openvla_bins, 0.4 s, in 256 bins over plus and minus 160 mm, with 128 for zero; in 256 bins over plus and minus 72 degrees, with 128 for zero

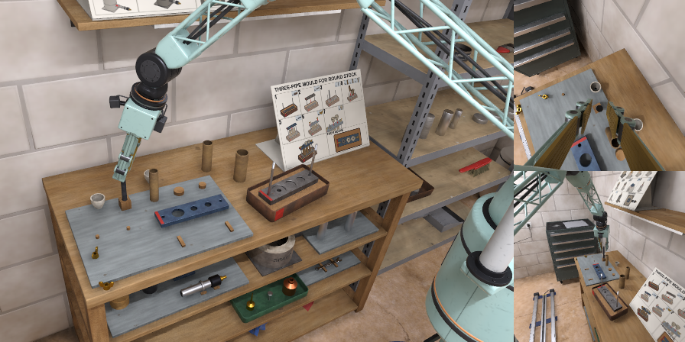R -372 -8 1268, -42 71 57, 8 -59 80, 38. Camera 947, 11 -80 -59

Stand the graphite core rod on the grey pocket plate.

128 128 128 128 128 128 0
